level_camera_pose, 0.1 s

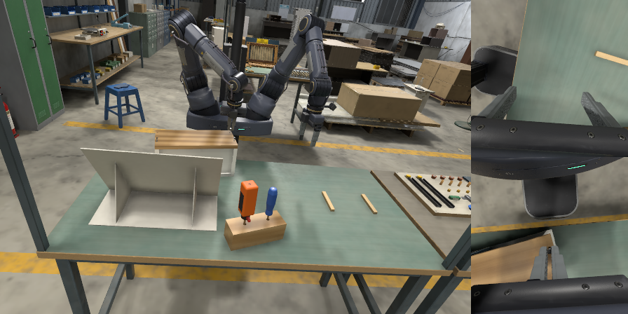R 33 494 1141, -3 98 21, 100 2 3, 6. L 370 480 1078, 0 100 0, 22 0 -97, 104. Base. Camera 682, 5 49 87, 99 -11 0
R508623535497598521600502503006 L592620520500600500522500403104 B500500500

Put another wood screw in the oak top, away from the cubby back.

R508625535498598521600502503000
